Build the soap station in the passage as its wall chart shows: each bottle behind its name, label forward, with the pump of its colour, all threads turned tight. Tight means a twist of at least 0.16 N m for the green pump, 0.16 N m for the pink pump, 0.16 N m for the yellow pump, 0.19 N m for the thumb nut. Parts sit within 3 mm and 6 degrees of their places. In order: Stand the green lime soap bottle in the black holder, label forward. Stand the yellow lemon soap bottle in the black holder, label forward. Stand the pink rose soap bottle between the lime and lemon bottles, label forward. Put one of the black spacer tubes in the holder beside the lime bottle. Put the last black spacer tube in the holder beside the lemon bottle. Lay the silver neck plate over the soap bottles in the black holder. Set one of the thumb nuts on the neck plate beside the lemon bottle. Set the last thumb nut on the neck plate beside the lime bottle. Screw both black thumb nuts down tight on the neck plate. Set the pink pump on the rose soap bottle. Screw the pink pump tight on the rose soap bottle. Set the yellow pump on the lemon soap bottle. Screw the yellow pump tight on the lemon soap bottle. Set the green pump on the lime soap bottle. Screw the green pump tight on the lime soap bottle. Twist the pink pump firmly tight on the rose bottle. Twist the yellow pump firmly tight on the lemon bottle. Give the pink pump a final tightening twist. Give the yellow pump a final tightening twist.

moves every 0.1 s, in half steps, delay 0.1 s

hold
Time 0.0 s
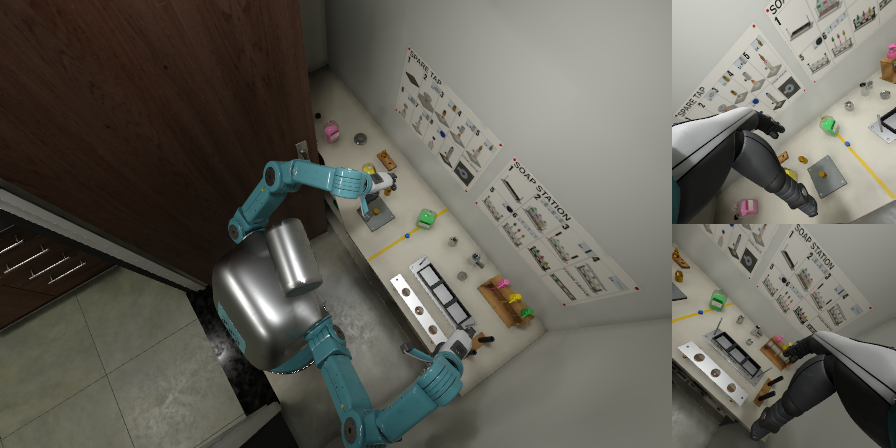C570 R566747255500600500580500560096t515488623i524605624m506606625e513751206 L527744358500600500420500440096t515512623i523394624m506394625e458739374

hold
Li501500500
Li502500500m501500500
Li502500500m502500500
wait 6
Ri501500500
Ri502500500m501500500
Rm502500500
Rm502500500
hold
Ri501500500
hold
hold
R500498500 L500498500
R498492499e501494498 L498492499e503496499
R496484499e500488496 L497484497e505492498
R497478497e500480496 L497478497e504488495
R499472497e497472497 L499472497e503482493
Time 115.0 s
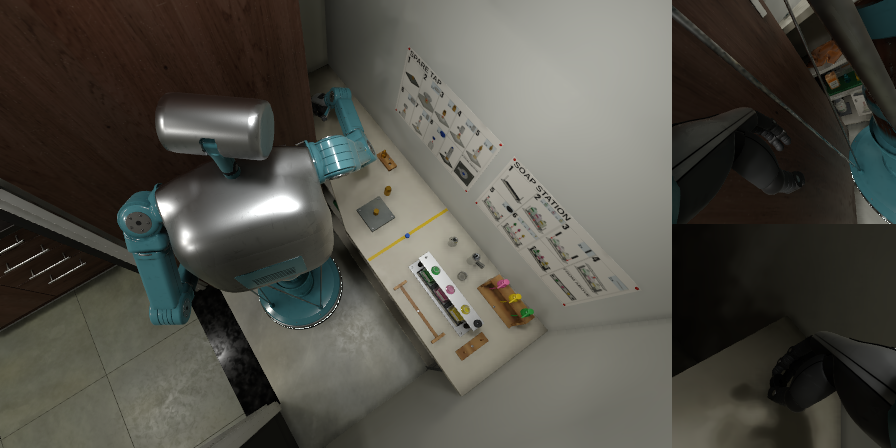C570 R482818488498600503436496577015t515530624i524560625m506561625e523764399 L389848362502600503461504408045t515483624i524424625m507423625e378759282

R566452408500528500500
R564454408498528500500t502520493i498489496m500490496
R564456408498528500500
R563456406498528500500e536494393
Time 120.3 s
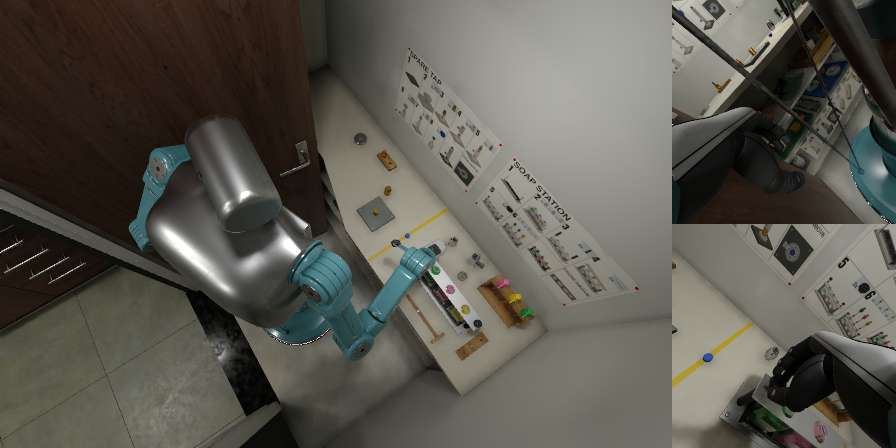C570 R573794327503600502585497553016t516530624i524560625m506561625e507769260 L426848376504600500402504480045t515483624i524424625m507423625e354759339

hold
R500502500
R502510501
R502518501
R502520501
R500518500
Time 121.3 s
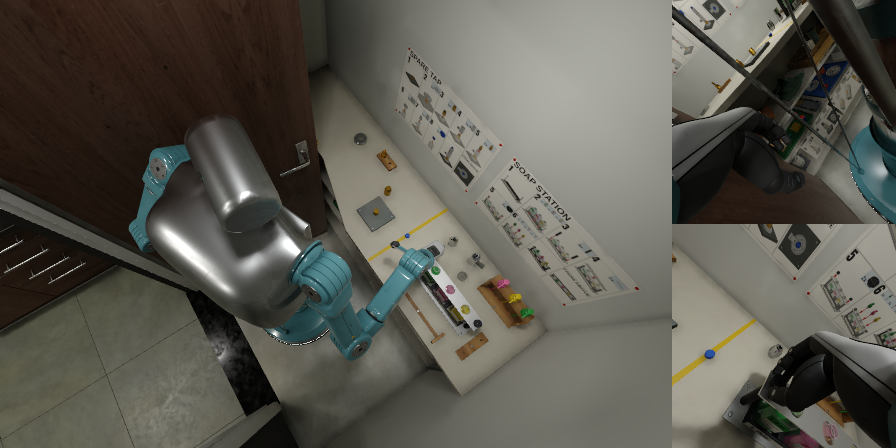C570 R573800327503600502585497553016t516529624i524560625m506561625e505769260 L426848376504600500402504480045t515483624i524424625m507423625e354759339

R500500500500536500500
R500500500500552500500
R500502500500560500500e478522559
R500500500500556500500e503510538
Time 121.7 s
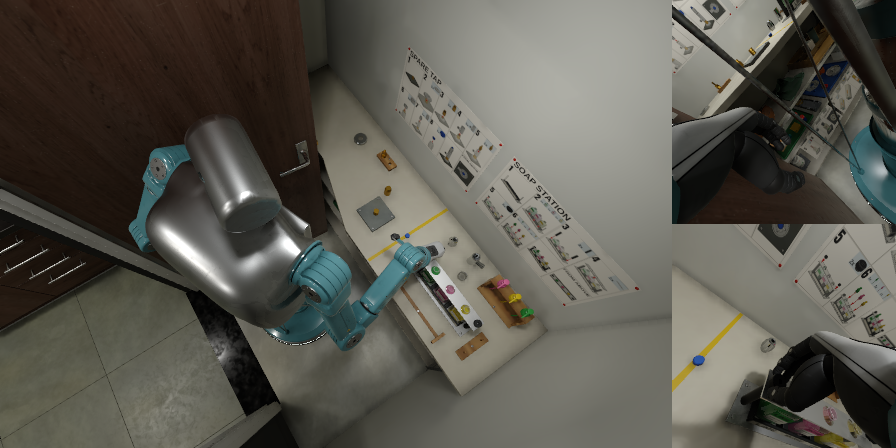C570 R573800327503600501595497530016t516529624i524560625m506561625e501773268 L426848376504600500402504480045t515483624i524424625m507423625e354759339

R500500500500536500500t501520493
Re506500506
hold
hold
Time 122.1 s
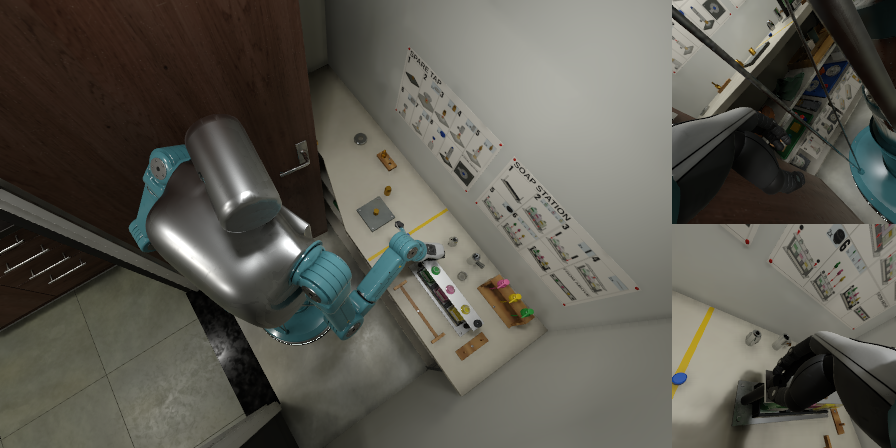C570 R573800327503600501600497503016t515529624i524560625m506561625e501775274 L426848376504600500402504480045t515483624i524424625m507423625e354759339

R500500500t502516496i498492498m500492497 L496482500
R500498500t500505499i499497499m500497499 L489466499
Rt500499500i500501500m500501500 L483474489
Rt500499500i500501500m500501500 L483492477
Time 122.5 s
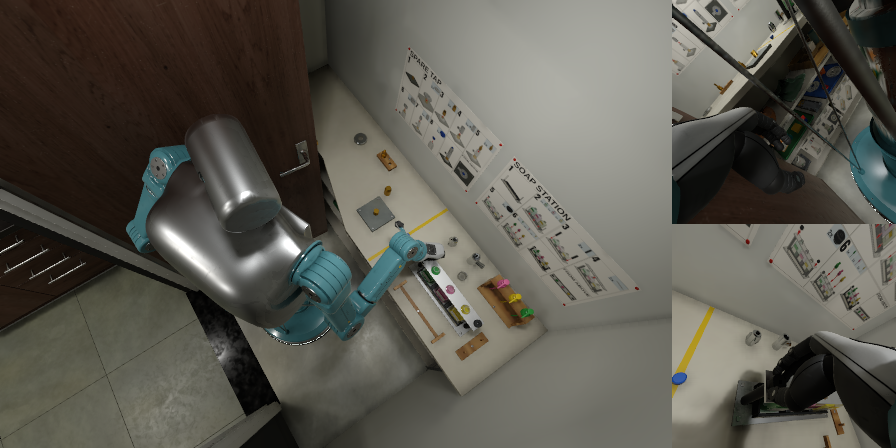C570 R573800327503600500600497503017t515529624i524561626m507561626e501774273 L425844376504600500402504480045t515483624i524424625m507423625e352758337

Rt500499500i500502500m500502500 L487510468
R500496500t500498500i500502500m500502500 L495520466
R500480500t500495499i500507499m500507499 L501516478
R503464504500496500500t500490500i500513500m500512500
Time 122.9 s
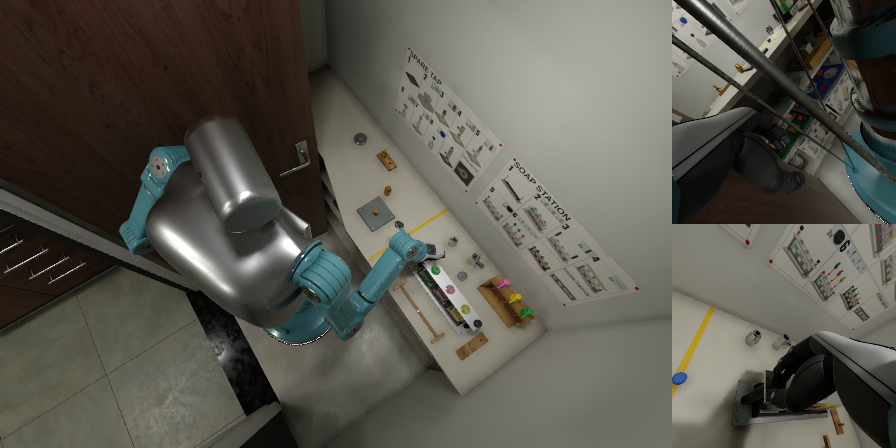C570 R573799327503600500600497504022t515527624i524563626m507564626e501774274 L423845370504600500402504480045t515483624i524424625m507423625e350755335

R505466521498480499500i500512500m500511500
R509476543498462499500
R511484565499444502500t500498500 L500500500
R511488578499432502500
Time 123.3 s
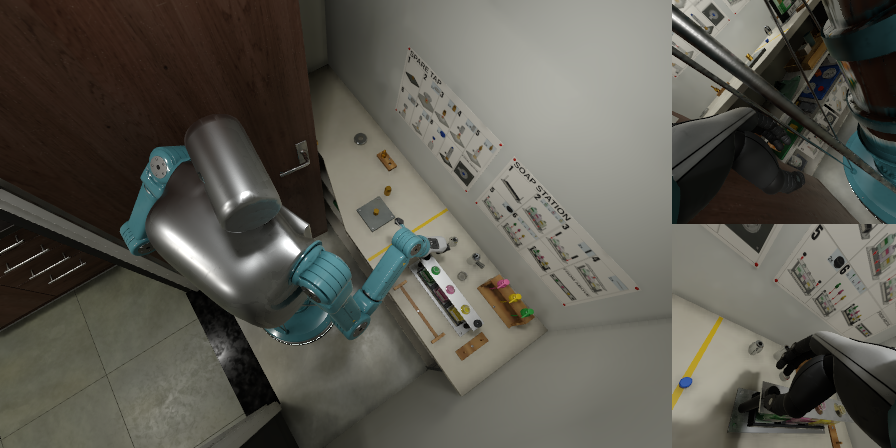C570 R574793332504600500598496518043t515518624i524576625m507576626e507773274 L423846369504600500402504480045t515483624i524424625m507423625e350755335

R507488585499428502500
R503488588501426503500
R499490592501426503500
R495490595502426501500
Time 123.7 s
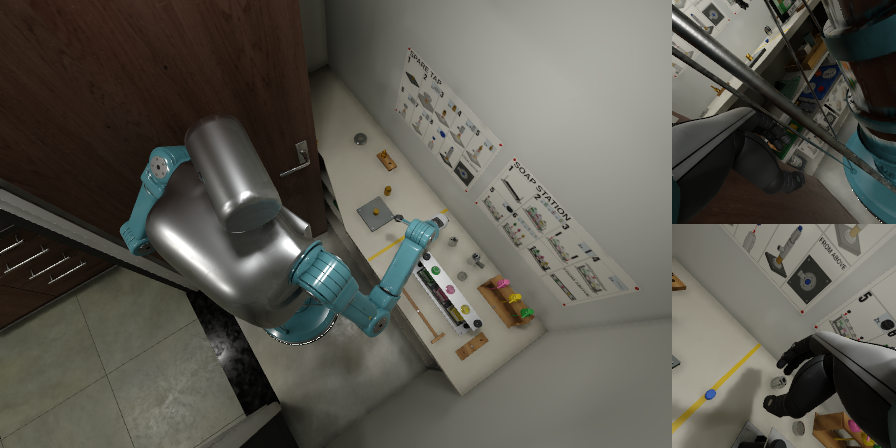C570 R576790350502600500576498564044t515517624i524576625m507576625e522769276 L423846369504600500402504480045t515483624i524424625m507423625e350755335

R490490596502424501500
R485490596504424502500
R481492601504426502500
R474494604504426502500
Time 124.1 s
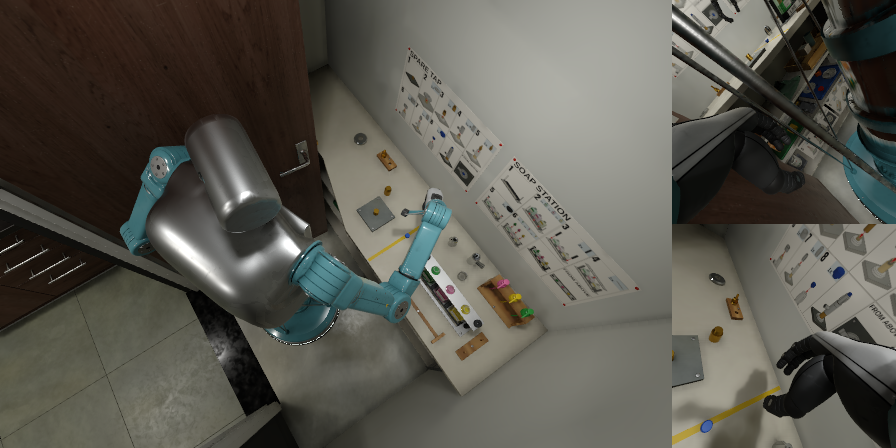C570 R574788372500600501524499597044t515517624i524576625m507576625e538760290 L423846369504600500402504480045t515483624i524424625m507423625e350755335

R469494606502426501500
R467494600503432499500
R471498580503446499500
R478502554503462499500
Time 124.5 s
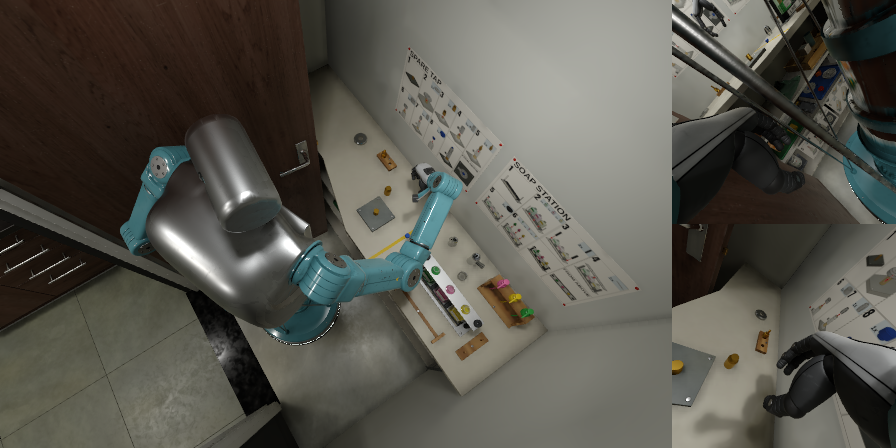C570 R568787392499600502478498598044t515517624i524576625m507576625e543753307 L423846369504600500402504480045t515483624i524424625m507423625e350755335

R489502528503480499500
hold
R500500500
hold
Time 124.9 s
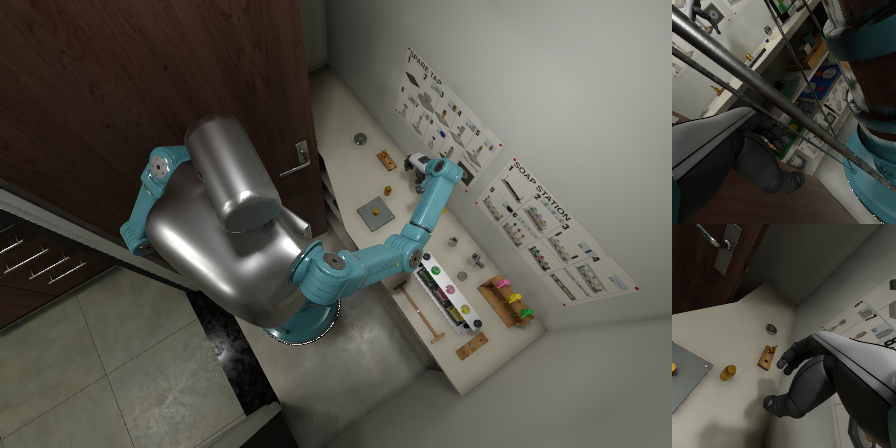C570 R565787399499600503461497592044t515517624i524576625m507576625e543749316 L423846369504600500402504480045t515483624i524424625m507423625e350755335

hold
B501498494
B502495483
B504492471
B505489460
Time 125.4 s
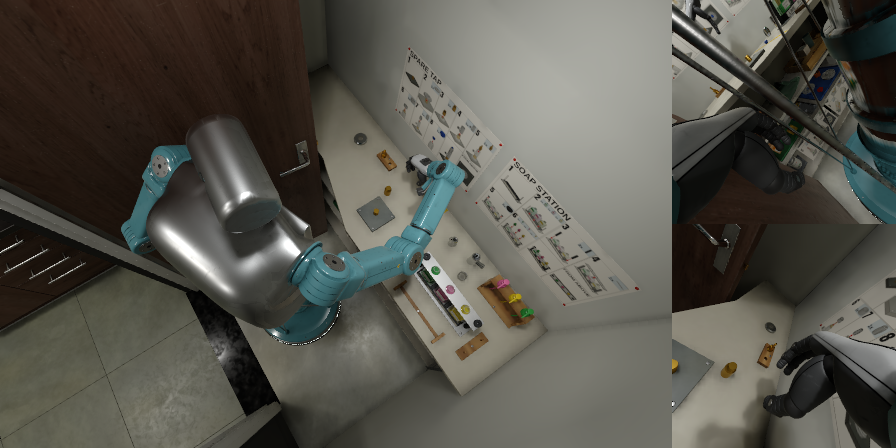C570 R568787396499600503463497593044t515517624i524576625m507576625e544749314 L425846369504600500402504482045t515483624i524424625m507423625e352755337

B506486451
B507484442
B508482435
B508480430
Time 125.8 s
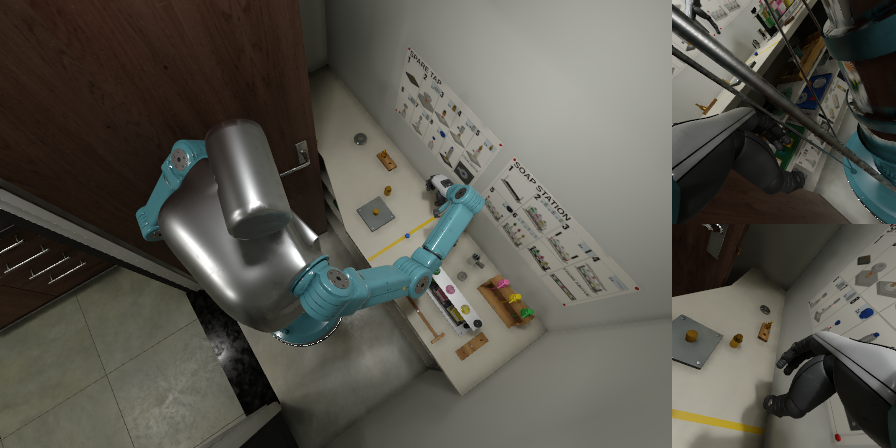C570 R584787375500600504477496597044t515517624i524576625m507576625e548749296 L438846369504600500400504497045t515483624i524424625m507423625e361755347

B508478426
B508478424
B508479425
B508480427
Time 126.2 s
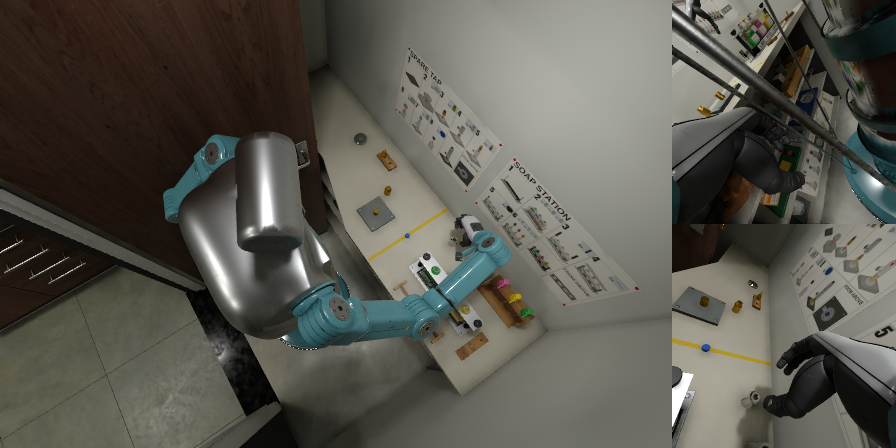C570 R602787337500600504500496600044t515517624i524576625m507576625e549749269 L459846364503600499402504520045t515483624i524424625m507423625e379755361

B508480431
B508482437
B507484444
B505487453
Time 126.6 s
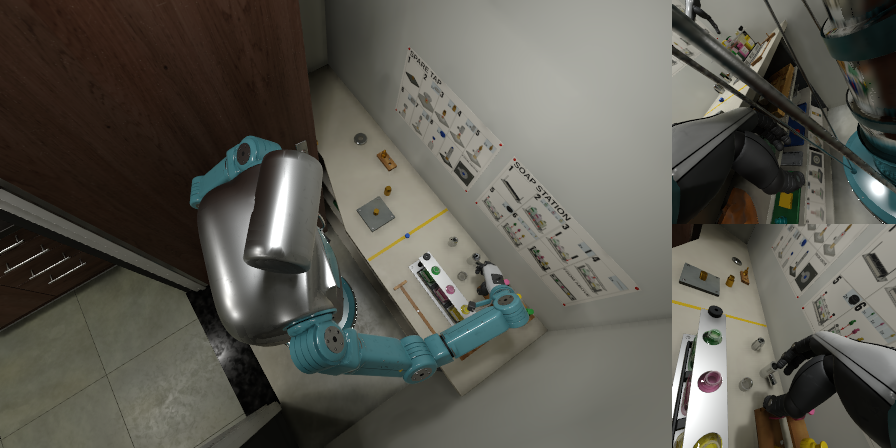C570 R611787299501600504521496598044t515517624i524576625m507576625e544749244 L476846356503600498408504540045t515483624i524424625m507423625e398755370

B504490463
B503493474
B502496486
hold
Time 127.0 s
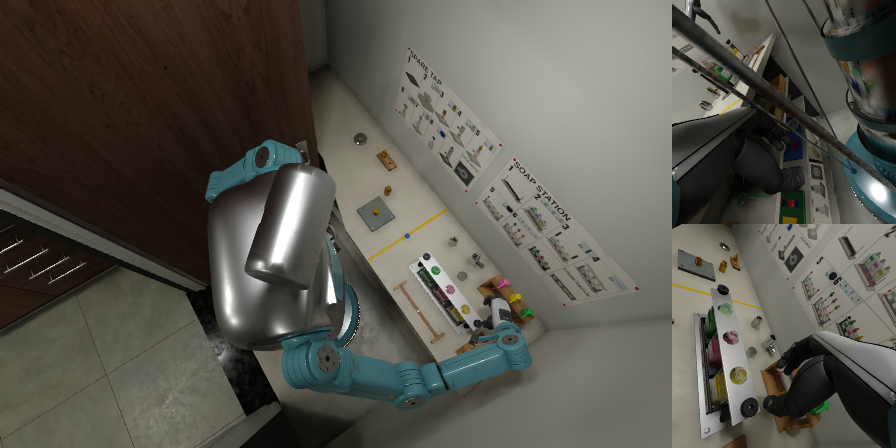C570 R612787277502600504533496594044t515517624i524576625m507576625e539749230 L485846350503600498414504551045t515483624i524424625m507423625e409755373

hold
hold
hold
hold
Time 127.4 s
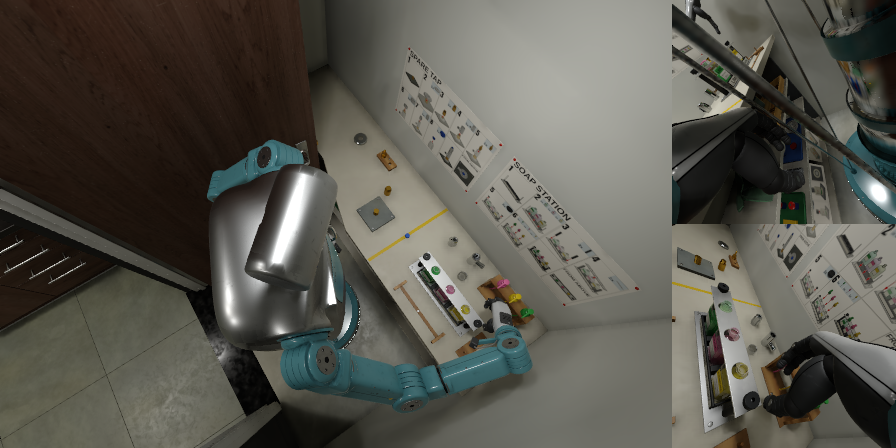C570 R612787276502600503534496594044t515517624i524576625m507576625e539749229 L486846349503600498414504551045t515483624i524424625m507423625e409755373

R496490499500494500500t500502500i500498500m500497500 L515486488500510500500t500497500i500502500m500502500
R489484497500486500500t500505500i500495500m500495500 L533468475500520500500t500495500i500505500m500505500
R486504487500470500500i500495500 L555446465500526500500
R486530479501460502500i500498500 L570428461500528500500t500499500i500501500m499500500
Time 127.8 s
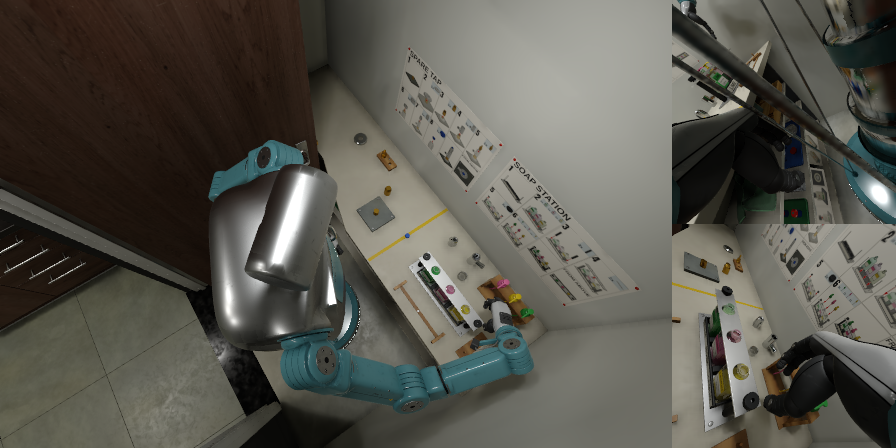C570 R610785275502600503526496596038t515520624i524573625m507573626e540748229 L490841346503600498420504559038t515480624i524427625m507426625e412758373

R491546480501466502500t501511498i499495499m499495498 L578418467500522500500t500493499i500503499m500503499
R494548485500478500500t500499500i500499500m500499500 L580414475500516500500t500499500i500501500m500502500
R496544493t500505499i500496499m500496499 L582412481t500497500i500502500m500502500e567542512
R499536498500496500500t499496501i500501500m500502501 L583412485500504500500t501491498i500505499m500505499e576544507
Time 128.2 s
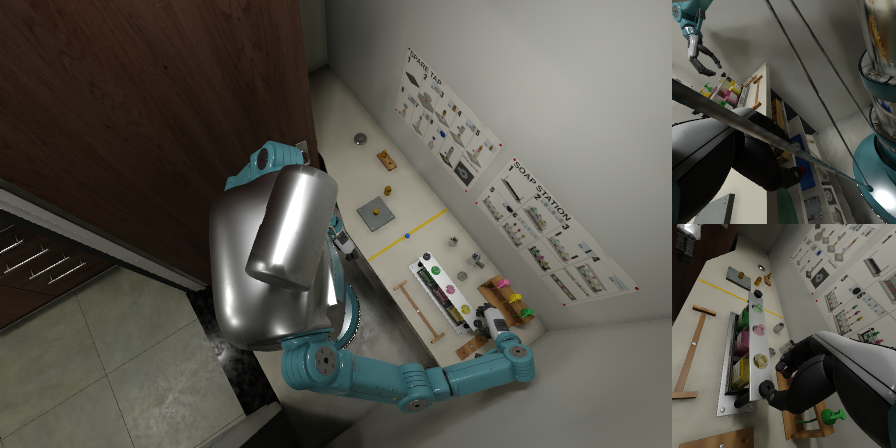C570 R608794271500600504506496600027t516527623i523569625m506569624e542746230 L505826340503600498429504570032t515476624i524429625m506429625e420764372

R500524500 L582414489500500500500t500499500i500501500m500501500e588542514
R502512499i500502501 L582412491498496501500t499503501i500499501m500499501e600536518
L583412493498490501500i500497501e609530521
L583414495500486500500e617522521
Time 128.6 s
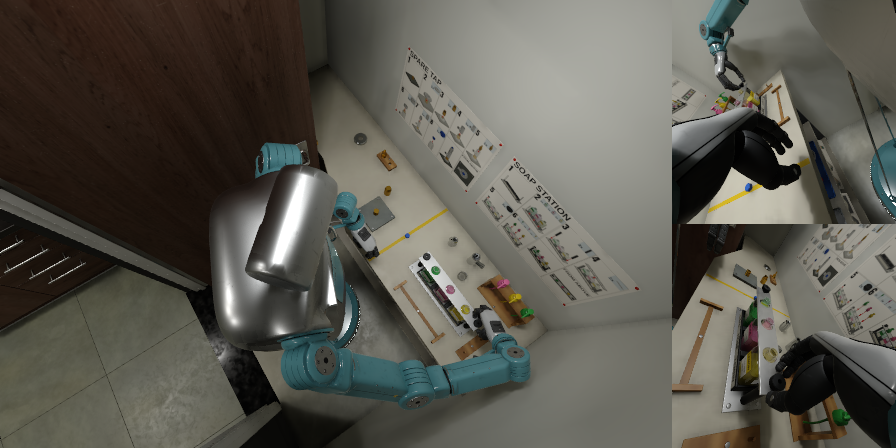C570 R608799271500600504504496600032t515523624i524570625m506571625e542746232 L523807337503600498429503570028t516474624i524431625m506431625e439773375

L586416496500482500500e621514512
L588416498500476500500t500501500e628502516
L590420497500470500500e632490522
L593424499500464500500e632476522
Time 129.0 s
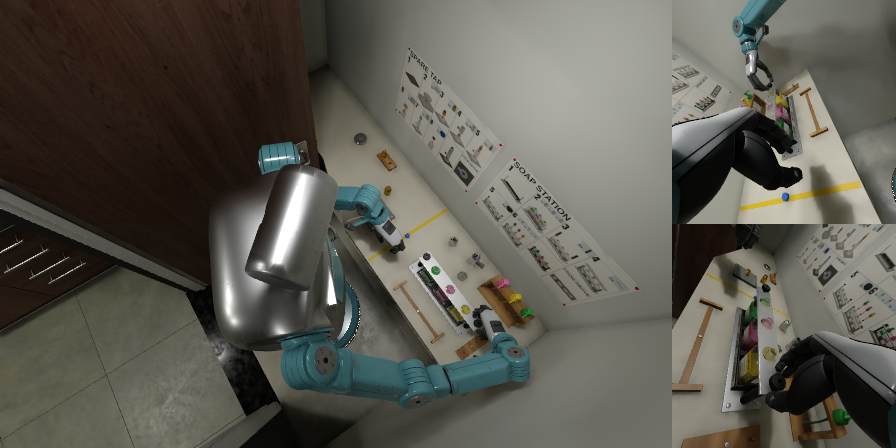C570 R608799271500600504504496600033t515523624i524571626m506571625e542746232 L541788336503600498420503560033t515477625i524429626m506429626e465776378

L595428498498452499500e625466511
L596438494498442499500e616458501
L584464490500434500500e597458491
L570490490500430500500e577462486
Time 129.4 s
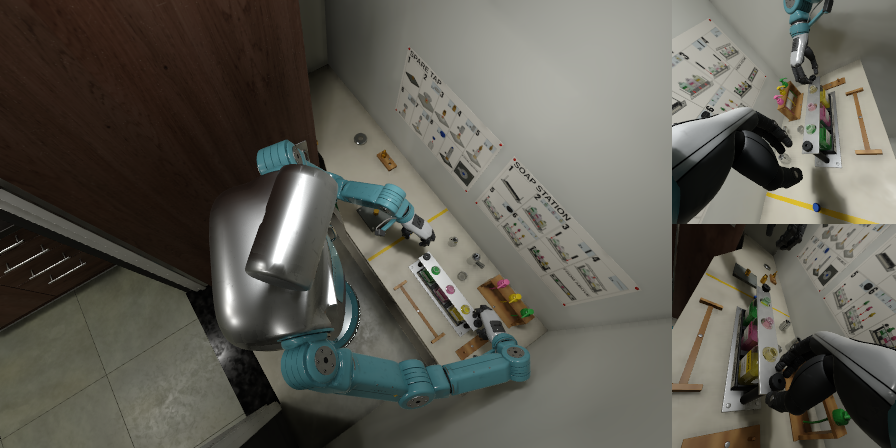C570 R608799271500600504504496600033t515523624i524571626m506571625e542746232 L564773335503600499403503524033t515477625i524429626m506429626e497766380

L552520484499428498500e552474478
L535544483499428498500e528492456
L517568477499430498500e502510435
L506584474499434498500e487516427
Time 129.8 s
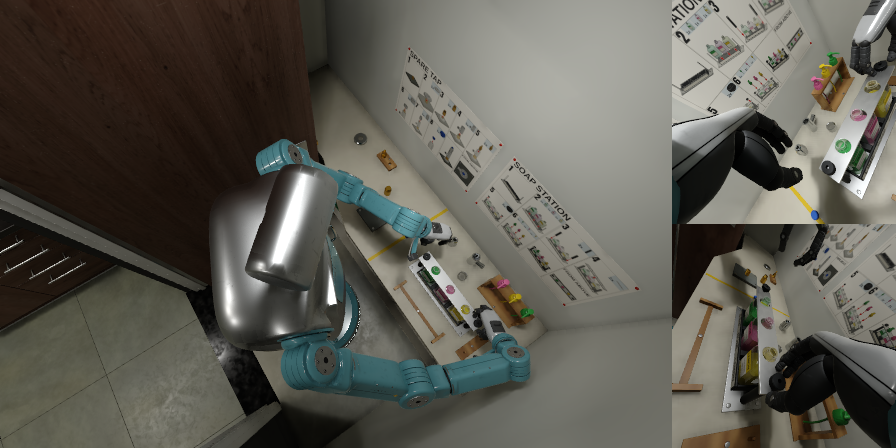C570 R608799271500600504504496600033t515523624i524571626m506571625e542746232 L574778332503600501404503471033t515477625i524429626m506429626e504764371

L496582478500448500500e486512446
L494570483500464500500e495504474
L496554493499482498500e497502495
L499540498
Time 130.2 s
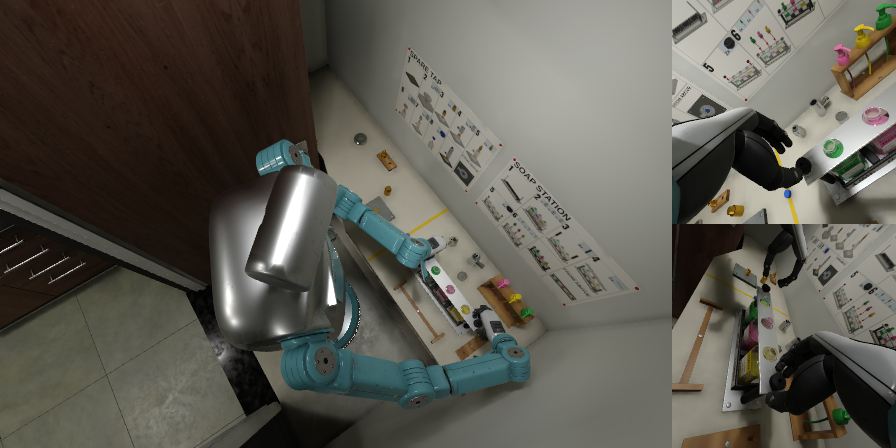C570 R608799271500600504504496600033t515523624i524571626m506571625e542746232 L573793328502600502419503442033t515477625i524429626m506429626e503765363

L498526501
L498512501
L500504500
hold
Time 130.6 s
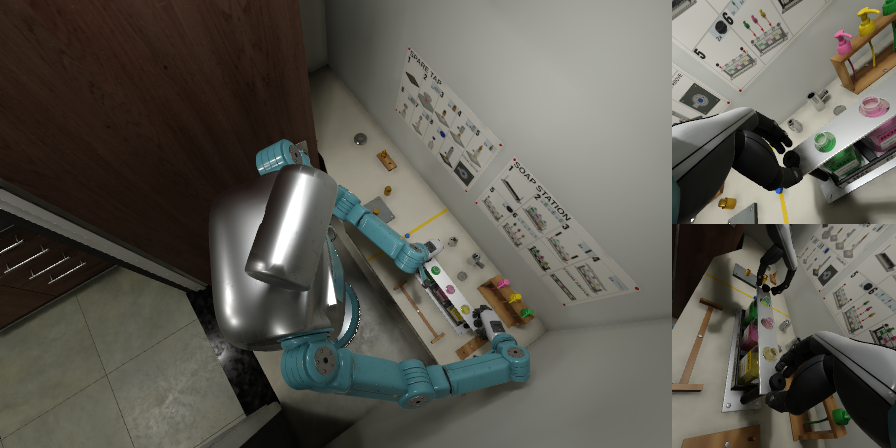C570 R608799271500600504504496600033t515523624i524571626m506571625e542746232 L573799327503600502420504440033t515477625i524429626m506429626e502766363

hold
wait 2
Rt500505500i500494500m500495500 Lt500494500i500506500m500506500
hold
Rt500505500i500494500m500495500 Li500506500m500506500
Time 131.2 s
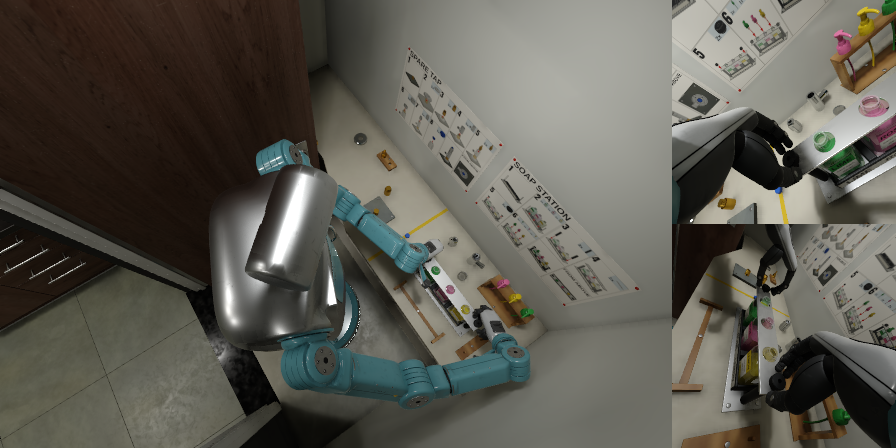C570 R608799271500600504504496600028t515525624i524568626m506568625e542746232 L573799327503600502420504440028t515475625i524432626m506432626e502766363

Rt500504500i500495500m500495500 Li500505500m500505500
Rt500504500m500496500 Lt501493498i500503499m500503498
Rt500501499i500498499m500499499 Lt501485496i499506498m500506497
Rt501507498i499495498m500497498 Lt502484495i499506498
Rt501513496i499493497m500494497 Lt502483495i499507498m500506498
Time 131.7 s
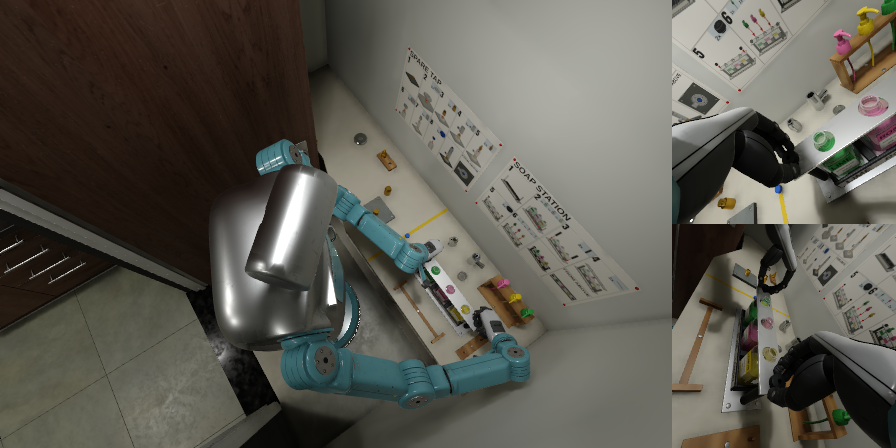C570 R608799271500600504504496600020t515529624i524563626m506564625e542746232 L573799327503600502420503440018t515471624i524438625m506438624e502766363

R500500500500510500500t501515495i499491497m500493497 L500498500500508500500t502483494m499506497
R501500502500524500500t502516495i498491497m500492497 L500498500500522500500t502482494i499509497m499508497
R500500500498552501500t502516495 L500498500500550500500
R498500501498586501500t502517495i498490497m499492497 L500498500500586500500t501483495e491494593
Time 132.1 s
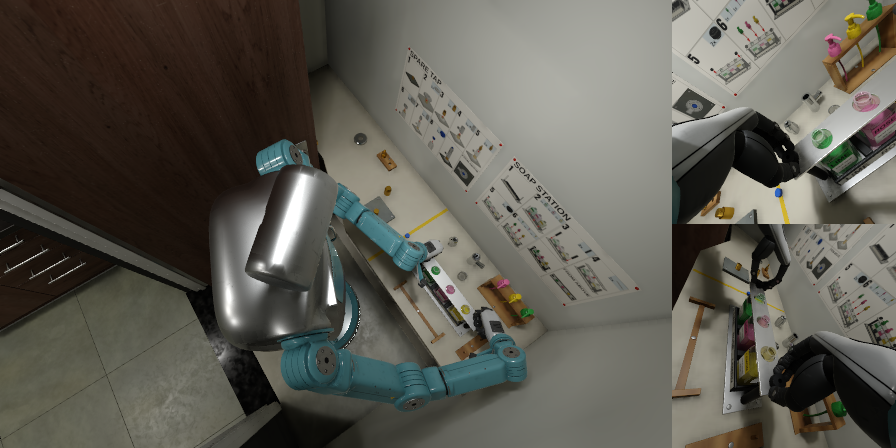C570 R608799271500600503517497599017t515531623i524562625m507563624e540748230 L573799327503600502413503450017t516469624i524438625m506438624e501766366

R498500501500608500500 L500500500500610500500
R499500502502616499500t502518494e425562505 L500500500500620500500t501484496i498508498m500506498
R501500502501618498500t502517495 L500498500498620501500
R501500502499616498500t502516495i498491497 L500500500498616501500t500485496i499507498
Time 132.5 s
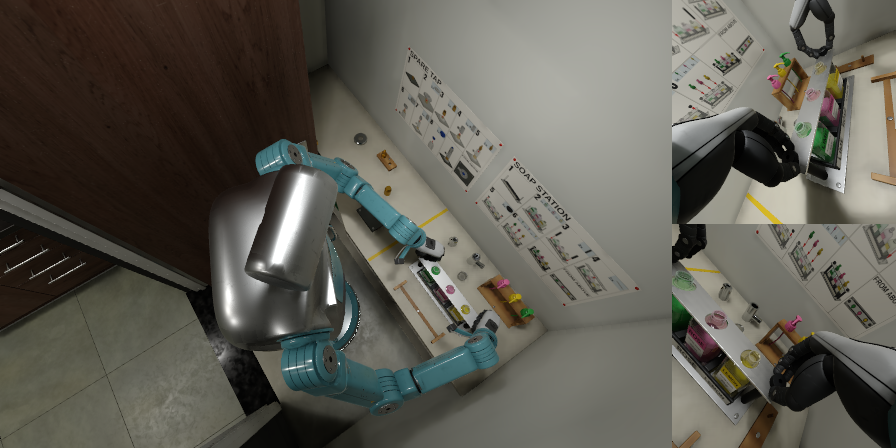C570 R608799271502600502582497558016t515531624i524562625m506563625e525761226 L573799327503600500404503527017t516469624i524438625m506438625e501763387

R501500502500612500500t502515495m500493497 L500500500498610501500t500487496i499507498m501505498
R500500500500606500500i499492498m500494498e491514585 L500500500499604502500t500489497i499506498
R500500500500600500500t502514496e518492555 L500500500499600502500t500490497i499505498m500504498
R501500502498600501500e548472533 L500500500498600501500t500491497
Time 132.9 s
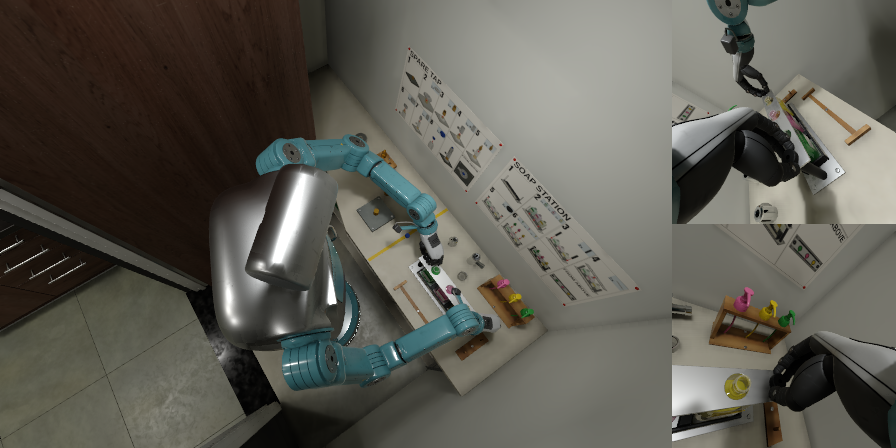C570 R608799272503600500598497481016t514531624i524562625m506563625e518768242 L573799327501600498452502588017t515469624i524437625m507437625e509749399

R501500502498602501500t502513496e563460535 L500500500498602501500m500504499
R502500499500606500500t502512497 L501500498498604501500t500490497
R502500499500606500500i498493498m500494498e555444585 L501500498500608500500t500486496i499508498m500506498
R500500500500582500500m500495498e551444561 L499498498500584500500t500485496m500507498
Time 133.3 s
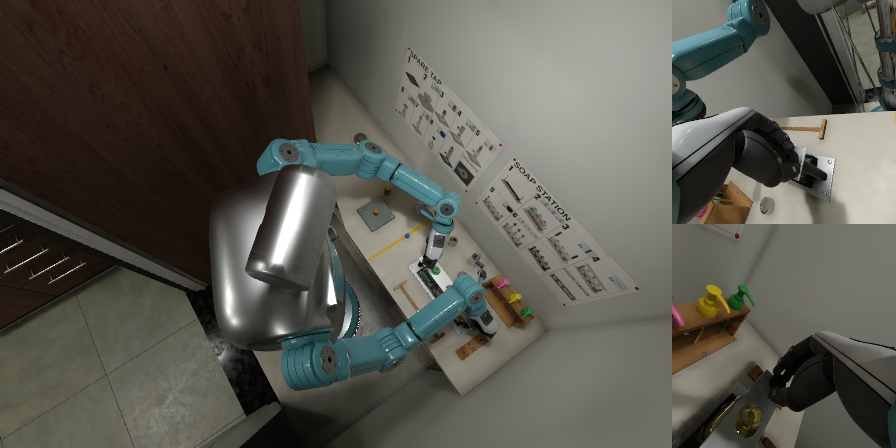C570 R608799272502600498558497418017t514530624i524562625m506562625e529761252 L573800327499600497525504597017t515470624i524437625m506437625e521742389

R498500501500540500500t503512496m500496498 L499498498500542500500m500507497
R498500501500512500500t503511497i499494498
Lt500486496i499507498m500505498
Lt500487496i499506498
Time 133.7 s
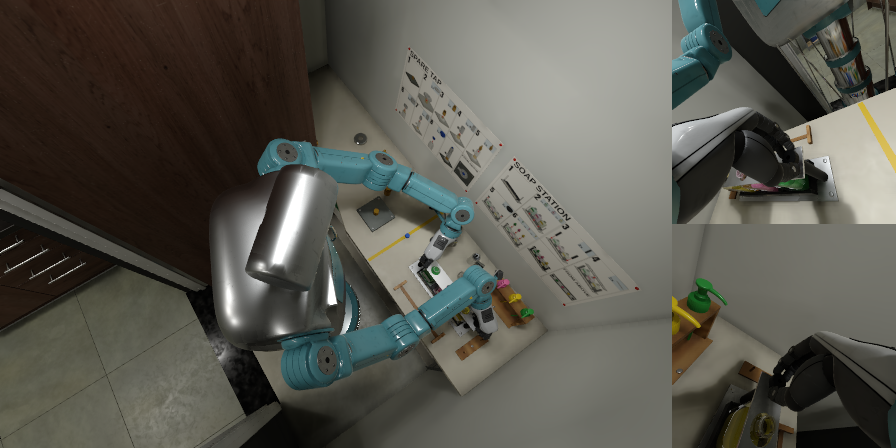C570 R608799272501600496533496406017t515530624i524562625m506563625e536753260 L573799327498600497552504585017t515470624i524438625m507438625e528737376

Rt501512497 Lt500488497m500504499
R500500500500498500500t501506498i499497499m500498499 Lt500494498i499503499m500502499
R500500500500496500500t501500500i500500501m500500501 L500500500500498500500t500499500i499500500m500501500
R500500500500492500500t500499500i500501500m500501500 L500500500500492500500t500501500i500499500m500499500
R500500500500484500500t500498500i500501500m500502500 L500500500500482500500t500501500i500498500m500498500
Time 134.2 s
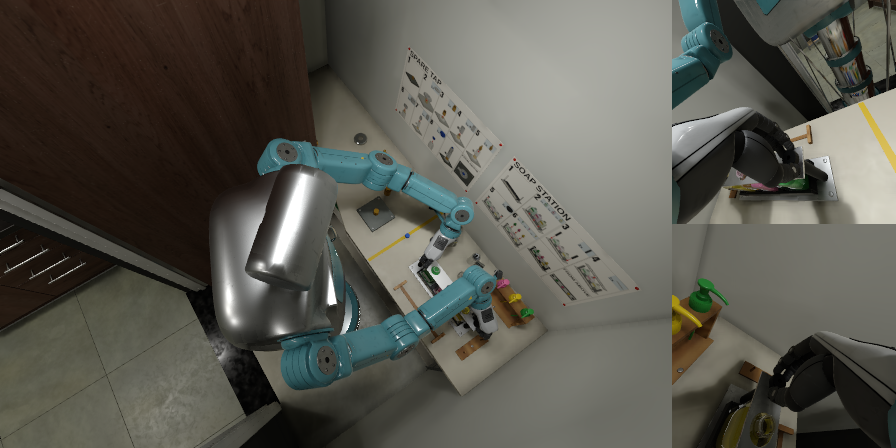C570 R608799272501600497536496407019t516529624i524564626m506564625e535754259 L573799327498600497550504587020t515472625i523437625m507437625e528737377

R499500498500460500500t500498500i500502499m500502499 L500500500500460500500t500502500i500498500m500497500
R499500498500428500500t500498500i500502500m500503500 L500500500500428500500t500502500i500497500m500497500
R499500498500406500500t500498500i500502500m500501500e464538402 L496500501500406500500t500502500
R498500499500398500500m500501500 L496500501500398500500t500501500i500498500m500498500
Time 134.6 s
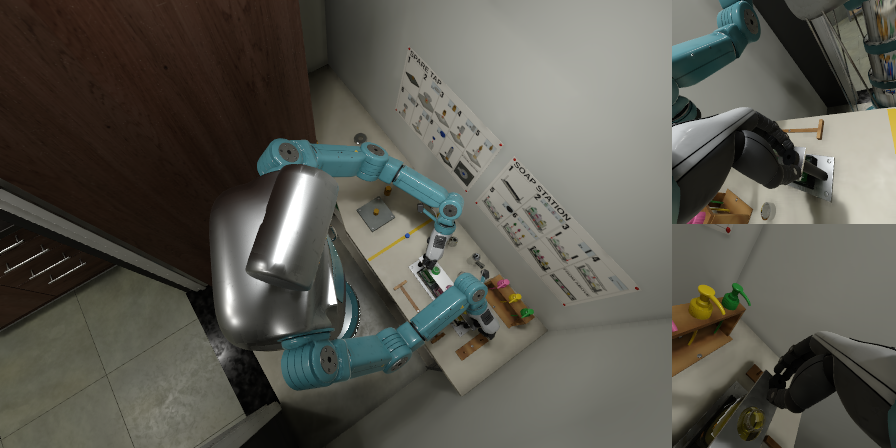C570 R608799272502600497568496426024t516527624i524565626m506566625e531759252 L573800327499600497514503599024t515474625i524434625m507434625e523741386

R498500501502398499500i500502500 L498500499498400501500e438532557
R500500500502400499500m500501500 L498500499498402501500i500499500e439546526
R502500499502402499500 L499500498500400500500m500499500
R501500498502400501500 L500500500499398498500
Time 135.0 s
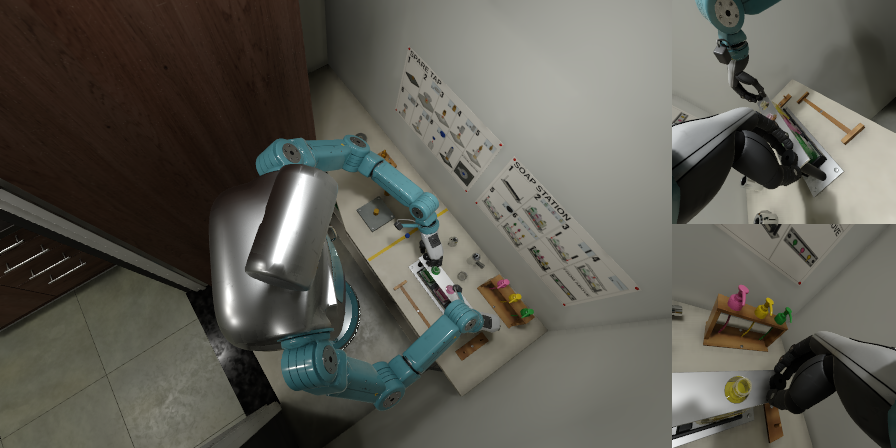C570 R608800272503600499600496492026t516526624i524567626m506567625e526762230 L573800327501600498444503583027t515474624i524433625m507433625e510749399

R501498498502398501500 L501498498499398498500
R503496497502400499500 L502500499500400500500
R503498497502404499500 L502502499500402500500
R503498497502406501500 L500502500502404499500e494536415
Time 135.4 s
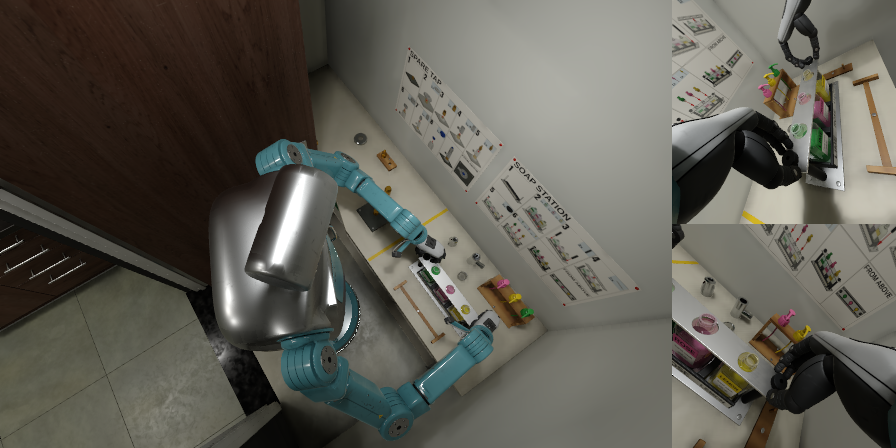C570 R608800271502600501573497568026t516526624i524568626m506567625e530751214 L573799327503600499401504514027t515474625i524433625m507432625e500763387

R504498499501406502500 L500502500502404501500
R506498498500402500500 L500502500502402501500
R504498501502408499500 L498502499502408501500e516502401
R501496502504444499500 L497500497502442501500
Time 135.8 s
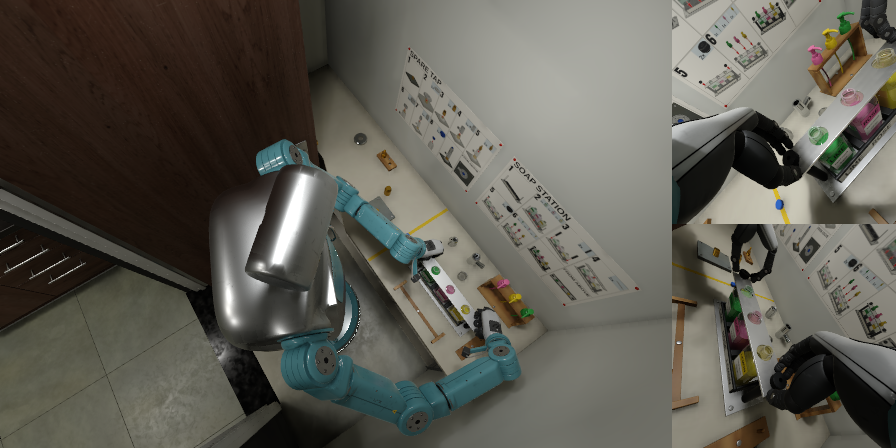C570 R608800271500600502521498598026t516526624i524568626m506567625e539745219 L573799327504600500411503454027t515474625i524433625m507432625e500766372

R499498502502480499500
hold
hold
R502500499498502501500t500502501i500496500m500498501 L500502500500502500500t500496500i500503500m500504500
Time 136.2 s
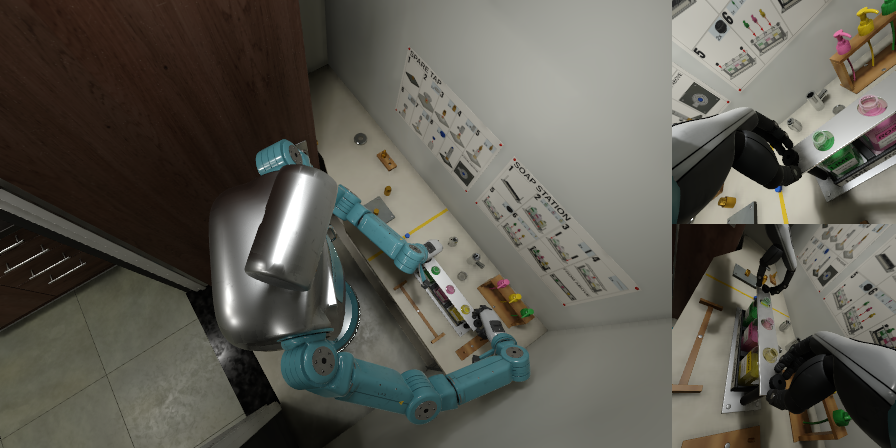C570 R608799271500600504504496600026t516526624i524568626m506567625e544741225 L573799327503600502420504440027t515474625i524433625m507432625e502766364

R501502498500506500500t500504501i500494500m500496501 L500502500500506500500t500494500i500505500m500505500
R499500498500514500500t500504500m500496500 L500502500500512500500m500505500
R499500498500524500500t500504499i499497499m500498499 L500500500500524500500t500497499i500501499m500501499
R499500498498554501500t500509497i499495498m500496498 L500500500500554500500t501490497i499503499m499504498
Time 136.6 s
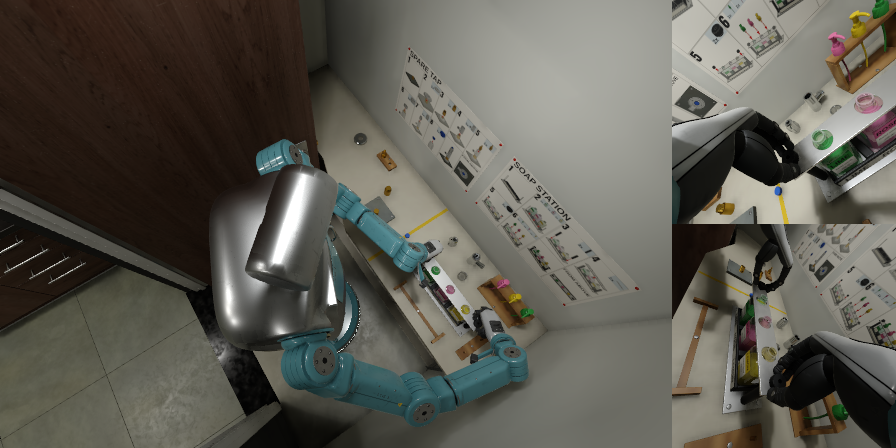C570 R608799271500600503511497599020t515529625i524563626m506564626e543742224 L573799327503600502416504445020t515471625i524436626m507436626e502766365

R499502498498582501500t501515495i498492497m500493497 L500502500500582500500t502483494i499507497m499507496e492492589
R498500501499592498500t501515495i498491497m500493497 L501500502500592500500t501482494i499508498m499508497
R500500500501594498500t502516495i498490497m500492497 L501500502500594500500t501481493i499509497m500509496
R500500500502596499500e460538496 L502500501500598500500t501480493i499510497m500510496
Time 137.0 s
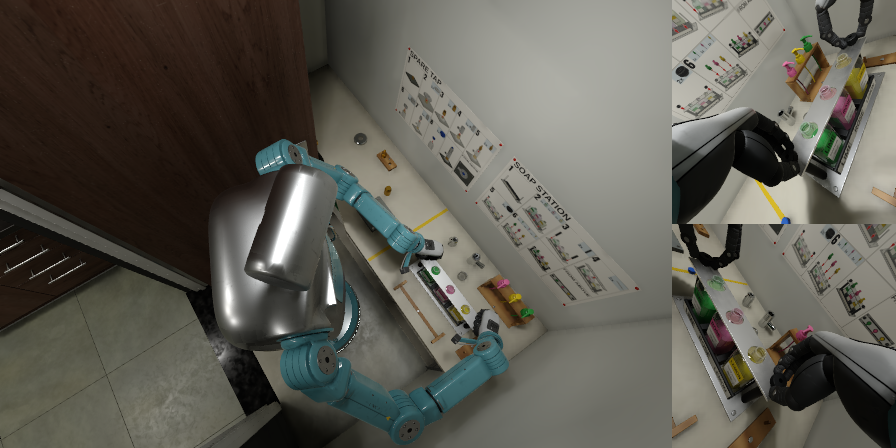C570 R608800271502600501564498577016t515532623i524563625m506564625e534747214 L573800327503600501400503500017t516468624i524437625m506437624e500764381

R500500500502600499500 L502500499498600501500t500480493
R502500499500602500500t503515495 L502500499498600501500m500509497
R502500499500600500500 L500500500499600502500t500481493i498508498
R502500499499598498500 L502500499498596501500
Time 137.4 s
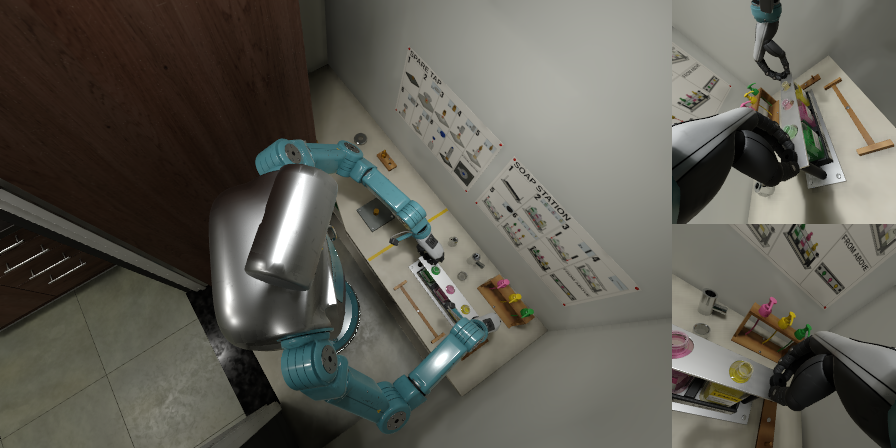C570 R608800271503600501599497515016t515531624i524563625m506563625e527756218 L573800327503600499426503567016t515468624i524438624m506437624e505755397

R502500499499596498500t502514496i499491498 L502500499498594501500t501483494m500509497
R502500499498596501500 L502500499500596500500t501483495i499507498m500507497
R502500499498600501500m499494498 L501500498500600500500t500484495
R502500499498602501500t502514496i498493497m499495498e533476603 L501500498501602502500t500485495i499507498
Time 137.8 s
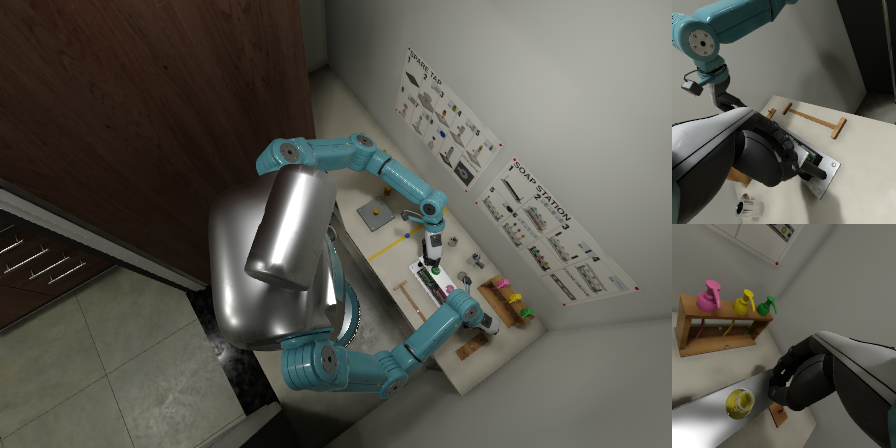C570 R608800271502600499579497438016t515530624i525562626m506562625e529761243 L573800328501600497497503600017t516469624i524437625m506437625e518743394

R502500499498602501500t502512497i498494498m500496499 L501500498501602502500m500506498
R499500498498582501500t502511497 L499500496499584502500t500486496i499506498
R498500499498542499500i499495499m500497499 L499498496500546500500
hold
